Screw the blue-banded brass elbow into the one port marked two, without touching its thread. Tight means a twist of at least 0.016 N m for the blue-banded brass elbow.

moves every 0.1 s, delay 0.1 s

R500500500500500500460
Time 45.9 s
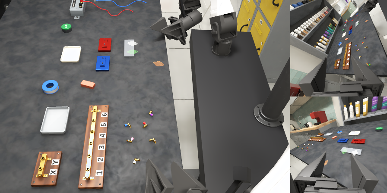C549 R515655473420520443451533581075 L508620312442518579568564535075

R495499499502496499460
R488496497504490498460
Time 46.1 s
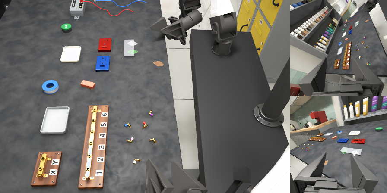C549 R515655473420520443451533581075 L508620312442518579568564535075

R479494492507482497500
R470491485510475496500
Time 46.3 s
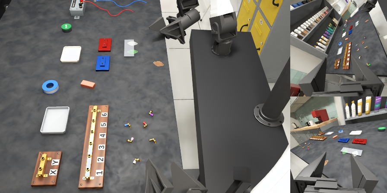C549 R513656472424523439447534578075 L508620312442518579568564535075

R458485473515467500500
R500500500500500500500
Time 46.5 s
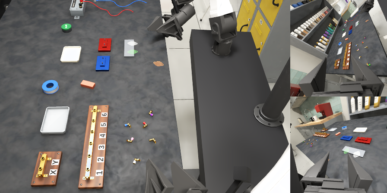C549 R510655471433529431439532573046 L508620312442518579568564535075

R510502504496506498521
R507501504
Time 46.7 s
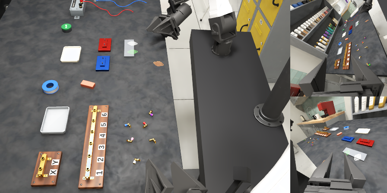C549 R510655471433529431440534573046 L508620312442518579568564535075

hold
hold
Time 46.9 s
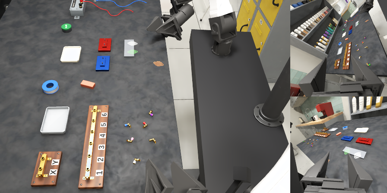C549 R511655471432528432442535573057 L508620312442518579568564535075

R500501500500500500472
R496504497501496498500
R490508493503490497500
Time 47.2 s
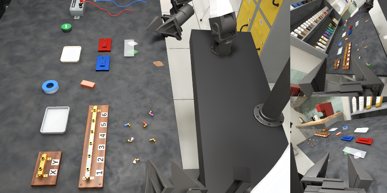C549 R511655471432529432441535573055 L508620312442518579568564535075

R483513486506482496500
R478515479509475496500
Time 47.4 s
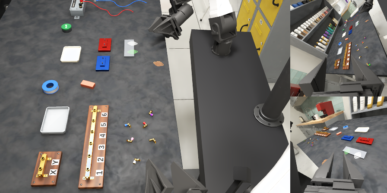C549 R510656471435530430439534572029 L508620312442518579568564535075

R476516473510472495500
R476516471511472495500
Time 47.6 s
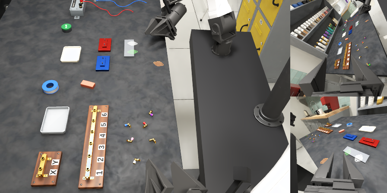C549 R506658468445535424431531565029 L508620312442518579568564535075

R477515469511472496500
R478516467512472497500
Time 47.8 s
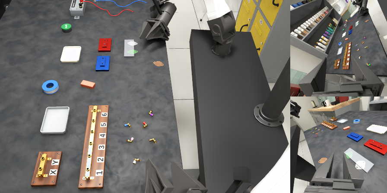C549 R502661463459541419421529555029 L508620312442518579568564535075

R480516465512473497500
R481516463512474498500
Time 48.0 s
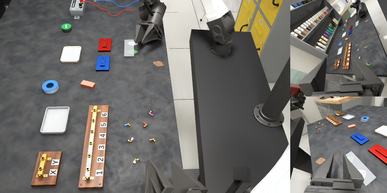C549 R496663457475549417412525541029 L508620312442518579568564535075

R483515463512475498500
R484514462512476499500
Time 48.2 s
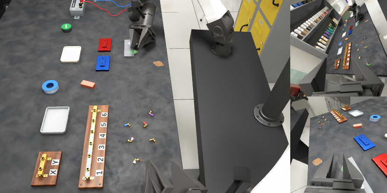C549 R494665453484554417408523532029 L508620312442518579568564535075

R483513459510476502500
R477511450508474508500
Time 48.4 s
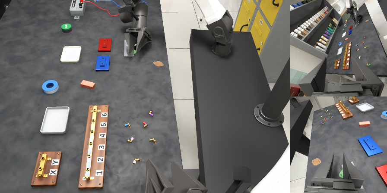C549 R493666449498561421407527523028 L508620312442518579568564535075

R470508440505473514500
R463505429501471521500
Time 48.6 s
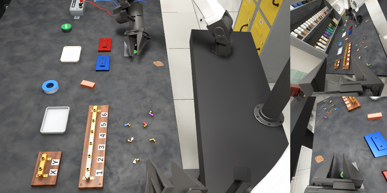C549 R495669448513569428408535517028 L508620312442518579568564535075

R466506428500472521500
R478506446502478514500
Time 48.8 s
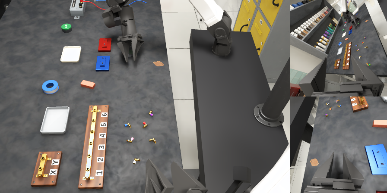C549 R489670437520572434404527501029 L508620312442518579568564535075

R483505460504483511500
R487506462506482510500
